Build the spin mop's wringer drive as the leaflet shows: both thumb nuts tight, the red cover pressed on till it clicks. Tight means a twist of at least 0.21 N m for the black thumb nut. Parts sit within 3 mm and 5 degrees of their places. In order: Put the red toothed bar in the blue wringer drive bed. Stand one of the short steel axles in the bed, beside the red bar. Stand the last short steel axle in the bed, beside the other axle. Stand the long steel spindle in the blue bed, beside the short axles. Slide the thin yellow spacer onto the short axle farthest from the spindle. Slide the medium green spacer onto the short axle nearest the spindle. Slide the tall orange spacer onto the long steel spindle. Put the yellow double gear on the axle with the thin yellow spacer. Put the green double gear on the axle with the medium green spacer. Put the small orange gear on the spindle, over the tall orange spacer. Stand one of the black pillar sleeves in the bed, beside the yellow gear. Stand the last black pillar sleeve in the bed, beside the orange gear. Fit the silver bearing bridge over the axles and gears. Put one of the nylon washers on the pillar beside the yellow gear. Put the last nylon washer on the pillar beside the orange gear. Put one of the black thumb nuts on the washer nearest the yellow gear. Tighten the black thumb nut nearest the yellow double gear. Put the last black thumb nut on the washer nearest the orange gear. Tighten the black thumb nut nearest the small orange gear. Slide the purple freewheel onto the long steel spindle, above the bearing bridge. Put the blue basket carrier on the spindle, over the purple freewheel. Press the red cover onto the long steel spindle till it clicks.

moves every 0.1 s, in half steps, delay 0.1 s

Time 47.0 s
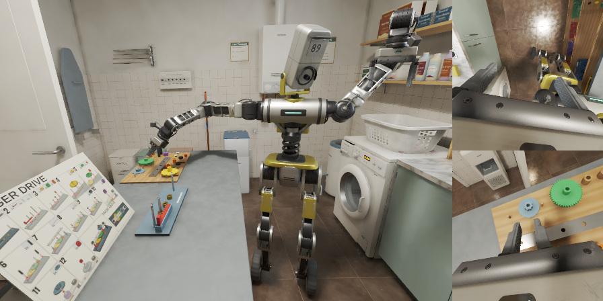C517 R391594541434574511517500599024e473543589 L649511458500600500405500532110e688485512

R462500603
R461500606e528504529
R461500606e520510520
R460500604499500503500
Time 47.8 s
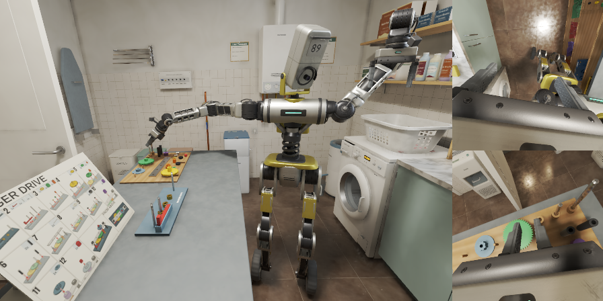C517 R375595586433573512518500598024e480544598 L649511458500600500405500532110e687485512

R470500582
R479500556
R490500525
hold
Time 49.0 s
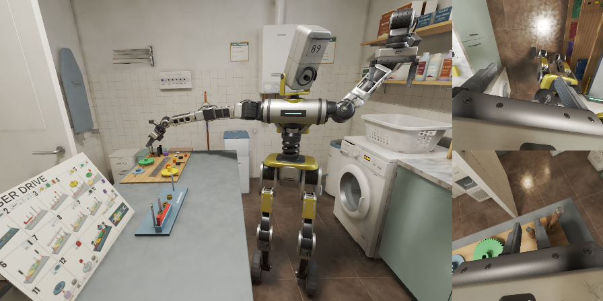C517 R368604604433573512518500598024e475550592 L649511458500600500405500532110e687485512

R500518500
hold
R500502500
hold
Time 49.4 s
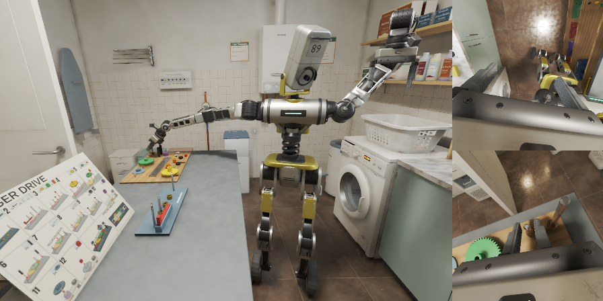C517 R368608604433573512518500598024e475552590 L649511458500600500405500532110e687485512

hold
R500500500500500500475
hold
hold
hold
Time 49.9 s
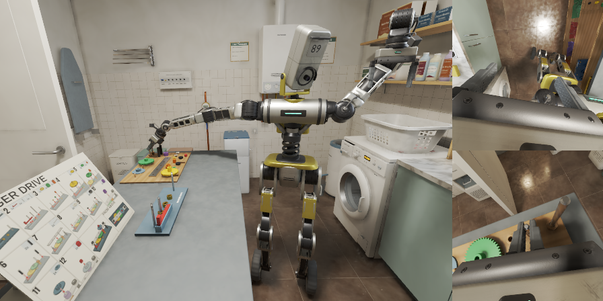C517 R368608604433573512518500598009e475552590 L649511458500600500405500532110e687485512

R500498500
R500480500
R504464495
R515462469
R527468435e526474533
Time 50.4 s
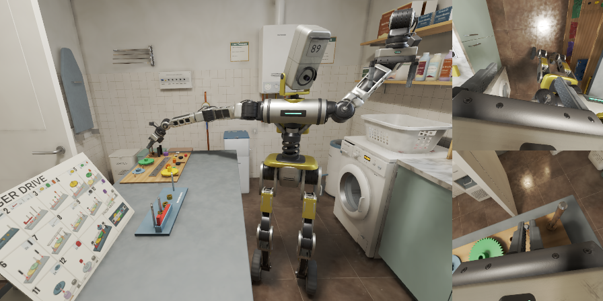C517 R368604604433573512518500598008e476550592 L649511458500600500405500532110e687485512

R537478409e523480528
R540490403e517484520
R542498399e509488511
R542500399e502494503
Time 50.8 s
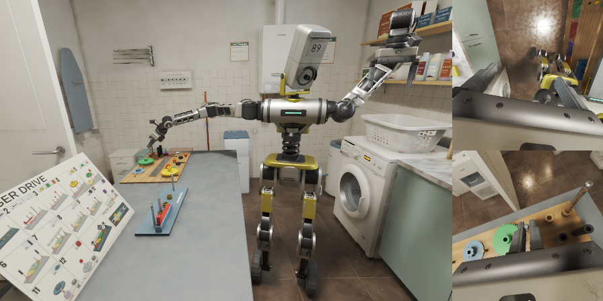C517 R375599587433573512518500598008e480545598 L649511458500600500405500532110e687485512

R542498399e495494496
R542500399e492498491
R542500399e485502484
R541502397
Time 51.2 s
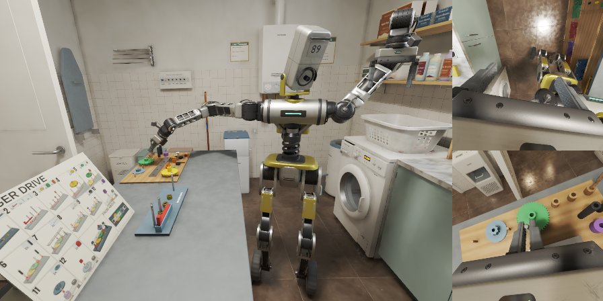C517 R384599565433573512518500598008e480544597 L649511458500600500405500532110e687485512

R541502397
R542500399
R542500399
R540500400
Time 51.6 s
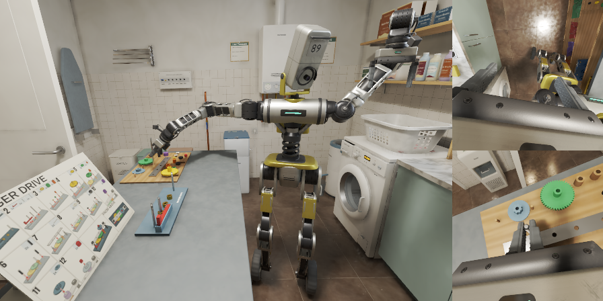C517 R393599543433573512518500598008e474544591 L649511458500600500405500532110e687485512

R540500400
R543500401
R543500401
R542500399
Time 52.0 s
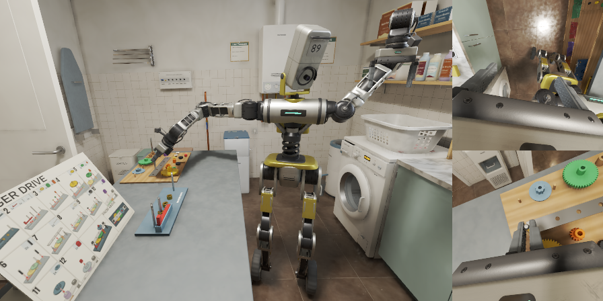C517 R402599522433573512518500598008e466542580 L649511458500600500405500532110e687485512

R541500397
R542500399
R541500402
R540500400
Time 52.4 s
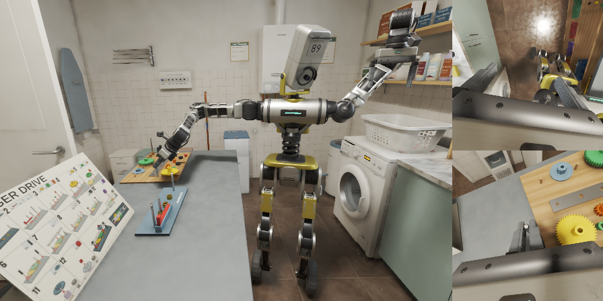C517 R411599500433573512518500598008e460541562 L649511458500600500405500532110e687485512

R542500399e491490401 Le499500498
R542500399500498500500
R542498399
R543502401
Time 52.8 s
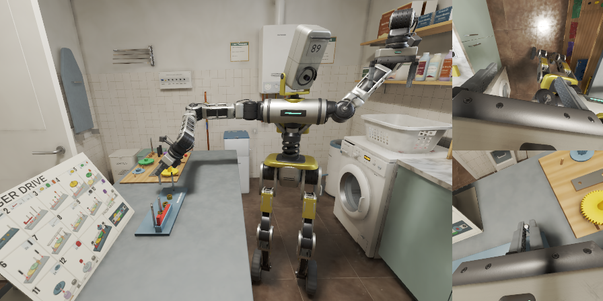C517 R419599478433573512517500598008e458540541 L649511458500600500405500532110e687485512

R542504399
R541504402
R537506414
R529508431
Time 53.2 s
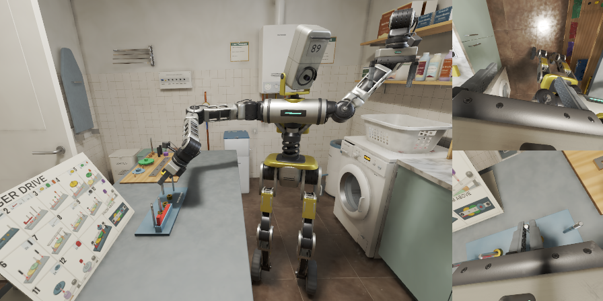C517 R428600457433573512517500598008e462541520 L649511458500600500405500532110e687485512

R515506461
R506502487
hold
hold
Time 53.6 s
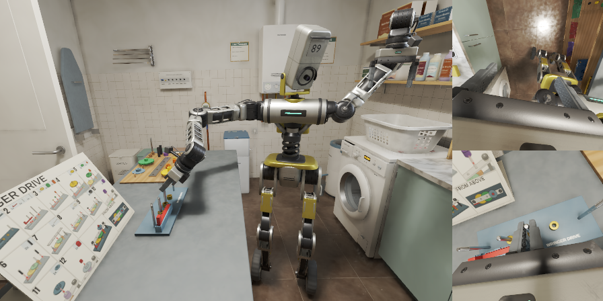C517 R432601447433573512517500599008e466542510 L649511458500600500405500532110e687485512

R497506499
R496514500
R497514499
R500512500
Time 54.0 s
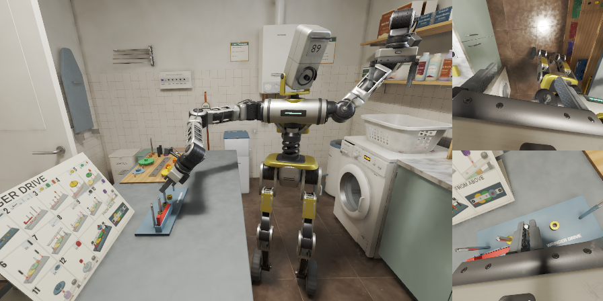C517 R432603447433573511517500599008e466543510 L649511458500600500405500532110e687485512

R500510500
R500512500
R500512500
R500512500
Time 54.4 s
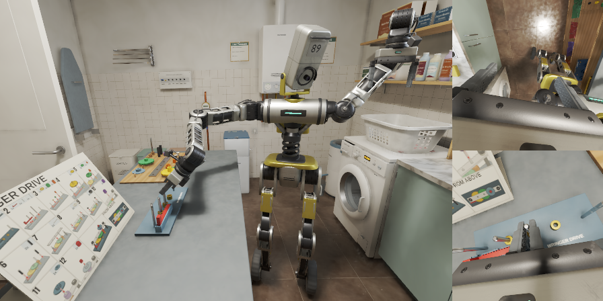C517 R432605447433573511517500599008e466544510 L649511458500600500405500532110e687485512

R500510500
R500506500
hold
R500502500
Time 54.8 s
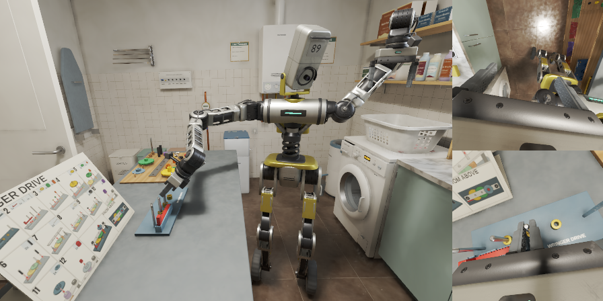C517 R432607447433573511517500599008e467545509 L649511458500600500405500532110e687485512

hold
hold
R500502500500502500516
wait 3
R499476503e497484502
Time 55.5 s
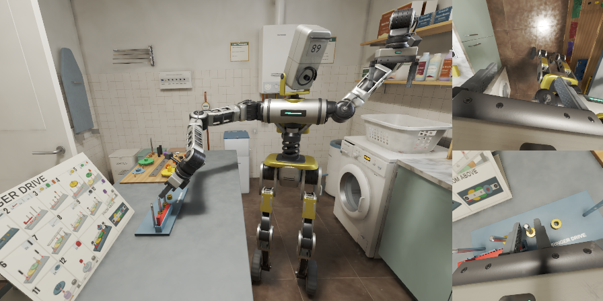C517 R432607447433573512518500598024e467545509 L649511458500600500405500532110e687485512

R498434504e492464513
R491412523
R479424556
R468448583502502499500
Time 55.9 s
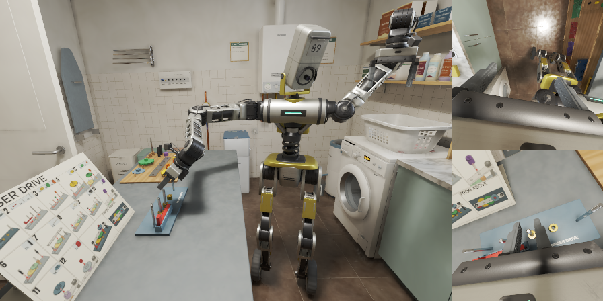C517 R431596449433573512518501598024e465539513 L649511458500600500405500532110e687485512

R463464593
R463474598500502500500
R462480599500504500500
R463486600
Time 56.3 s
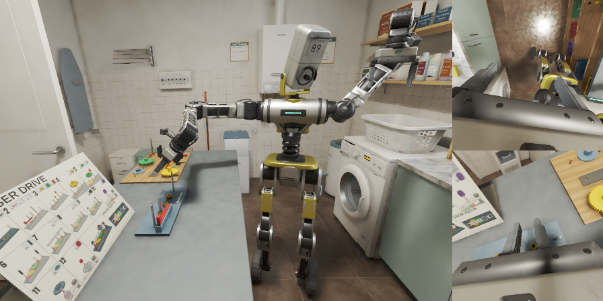C517 R424587468433573512519500598024e459537533 L649511458500600500405500532110e687485512

R461488602
R461492602501504502500
R461492602
R462494599
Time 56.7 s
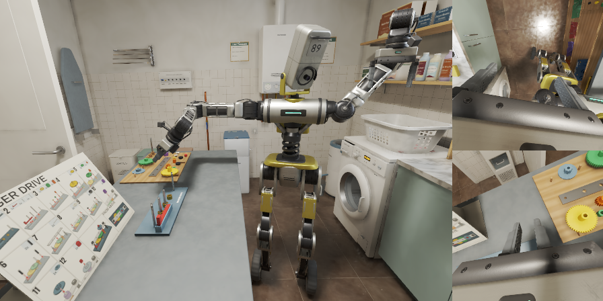C517 R416584490433573514521500598024e458539554 L649511458500600500405500532110e687485512

R462496599500502500500
R463498600500504500500e532524582
R461498602
R463498600500502500500
